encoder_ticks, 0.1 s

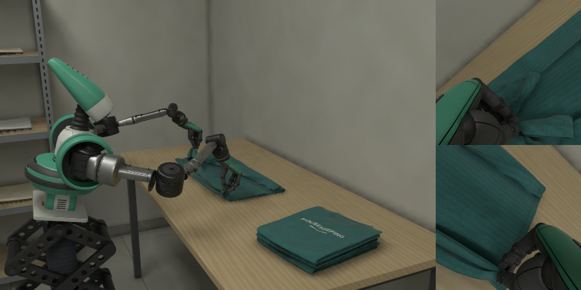R joints 89 32 -67 80 -121 85 -137, 642 -135 52, -24 0 -97, 97 0 -24, 0, tips 16 36 124, 21 52 126, 7 51 125, -13 47 121, -28 49 109. L joints 93 57 -66 86 65 -69 28, 669 318 119, 3 0 -100, -100 0 -3, 0, tips 15 -40 125, 21 -52 126, 5 -49 126, -12 -47 121, -27 -49 110. Torso joints 154. Base. Camera -59 -1741 707, 37 89 -26, 92 -39 -2
3064,2414,1286,2961,673,3019,490,0,16,36,124,21,52,126,7,51,125,-13,47,121,-28,49,109,3106,2694,1295,3024,2789,1259,2362,0,15,-40,125,21,-52,126,5,-49,126,-12,-47,121,-27,-49,110,154,0,0,2048

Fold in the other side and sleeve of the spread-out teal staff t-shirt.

3069,2395,1283,2920,679,3017,470,0,21,76,102,19,27,113,5,39,119,-13,47,121,-28,48,109,3096,2653,1294,2951,2784,1300,2317,0,21,-80,101,19,-28,114,5,-35,119,-12,-47,121,-27,-49,110,154,0,0,2048
